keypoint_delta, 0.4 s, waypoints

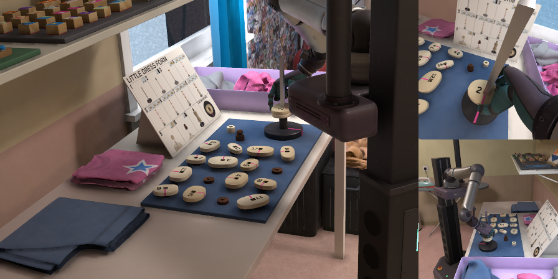R 195 679 1933, -19 91 -36, -88 0 48, 42, tips 15 6 125, 15 83 126, 6 45 65, -10 42 58, -22 41 53. Base. Camera 783, -3 37 93, 100 7 0

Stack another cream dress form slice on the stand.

R501449503510500494492500504t500493500i499510500m500499502r500500502l500500500
